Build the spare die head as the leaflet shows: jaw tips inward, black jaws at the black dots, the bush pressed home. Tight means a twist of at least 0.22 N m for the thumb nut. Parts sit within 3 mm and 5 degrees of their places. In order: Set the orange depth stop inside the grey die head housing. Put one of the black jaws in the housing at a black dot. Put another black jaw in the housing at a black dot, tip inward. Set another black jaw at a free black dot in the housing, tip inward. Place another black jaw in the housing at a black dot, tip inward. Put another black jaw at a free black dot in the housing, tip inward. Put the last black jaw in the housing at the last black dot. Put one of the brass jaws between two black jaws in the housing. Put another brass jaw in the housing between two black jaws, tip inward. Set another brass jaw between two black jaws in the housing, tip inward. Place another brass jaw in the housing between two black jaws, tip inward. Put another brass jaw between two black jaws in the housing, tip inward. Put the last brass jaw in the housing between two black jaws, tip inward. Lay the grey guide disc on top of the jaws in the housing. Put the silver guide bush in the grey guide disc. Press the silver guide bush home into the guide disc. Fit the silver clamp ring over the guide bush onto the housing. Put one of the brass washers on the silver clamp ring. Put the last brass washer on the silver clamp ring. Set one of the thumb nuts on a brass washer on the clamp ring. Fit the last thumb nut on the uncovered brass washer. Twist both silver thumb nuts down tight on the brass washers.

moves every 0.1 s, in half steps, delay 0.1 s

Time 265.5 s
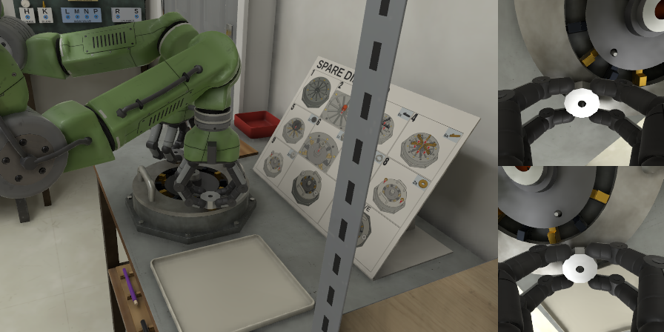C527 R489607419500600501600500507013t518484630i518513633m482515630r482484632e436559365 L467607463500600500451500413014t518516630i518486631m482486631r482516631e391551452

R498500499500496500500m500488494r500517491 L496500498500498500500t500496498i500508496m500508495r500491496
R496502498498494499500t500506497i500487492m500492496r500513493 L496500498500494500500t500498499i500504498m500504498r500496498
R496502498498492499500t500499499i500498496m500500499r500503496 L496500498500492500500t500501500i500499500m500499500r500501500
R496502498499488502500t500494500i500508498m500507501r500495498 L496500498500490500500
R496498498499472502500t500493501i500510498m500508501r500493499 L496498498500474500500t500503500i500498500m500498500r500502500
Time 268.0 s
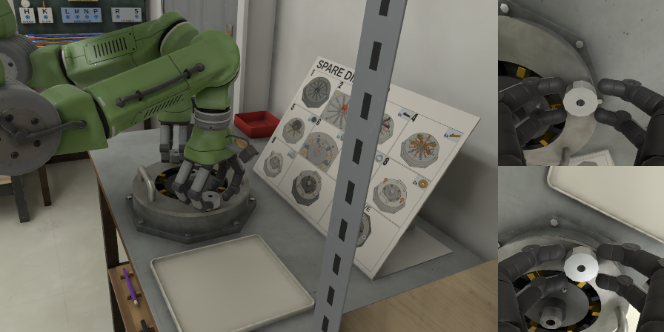C527 R489607419500600500458500409030t518477631i518523630m482523630r482477631e435551364 L467607462500600500470500595031t518523631i518476631m482477630r482523631e392558452

R498500499500380500500 L498498499500388500500
R498500499500382500500 L498500499500388500500
R499500497500382500500 L498500499500390500500
R498500499500380500500 L498498499500388500500
R498502499500380500500 L498498499500388500500
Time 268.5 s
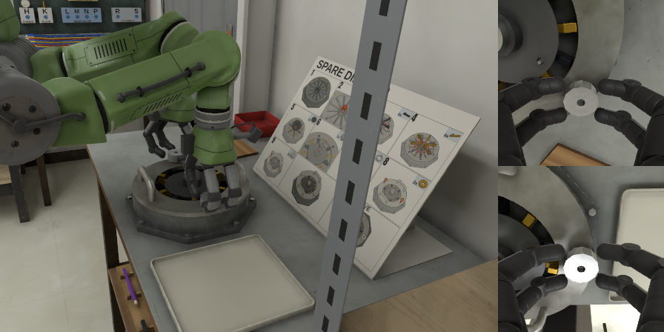C527 R489607419499600499564500423030t518477631i518523630m482523630r482477631e435548364 L467607462500600500402500521031t518523631i518476631m482477630r482523631e392560452

R498502499502382501500 L498502499500390500500
R498500499502390501500 L498504499500388500500
R498500499501430498500 L498502499500388500500
L498500499500396500500
L498498499503436499500
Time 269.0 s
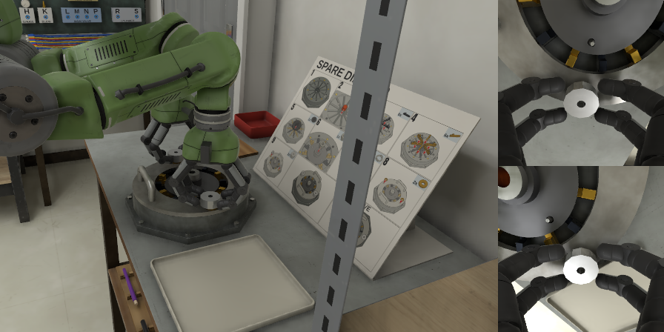C527 R489608419500600500599500489030t518477631i518523630m482523630r482477631e435546364 L467608462500600500431500427031t518523631i518476631m482477630r482523631e393560452

hold
R498498499500500500500 L498500499500498500500
hold
hold
R499500497500502500500t500502500i500498500m500497500r500503500 L498498499500502500500t500497500i500503499m500502500r500496499
